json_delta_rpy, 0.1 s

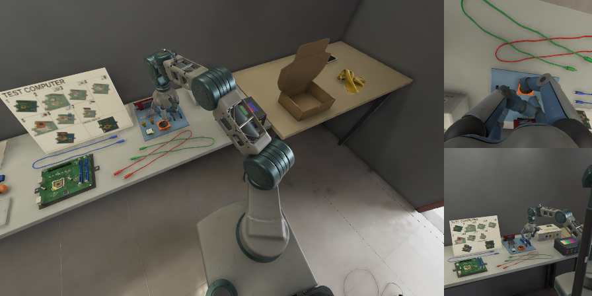R 659 213 124, 2 5 -100, 41 91 6, 0, tips 0 28 121, 18 0 158, 0 45 157, -18 0 157. Base. Camera 9 143 730, 54 -16 -83, -28 -96 0

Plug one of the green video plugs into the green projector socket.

{"arm": {"position": {"x": -10.6, "y": 21.3, "z": -4.2}, "rotation": {"roll": -1.2, "pitch": 0.4, "yaw": 4.3}}}
